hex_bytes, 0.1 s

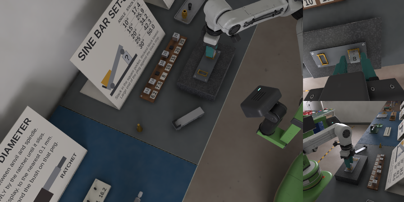R 165 1078 775, 0 100 0, 43 0 90, 36. Camera 1175, -6 89 46, 100 7 0

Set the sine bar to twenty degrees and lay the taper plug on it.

8817517D18008008009EB
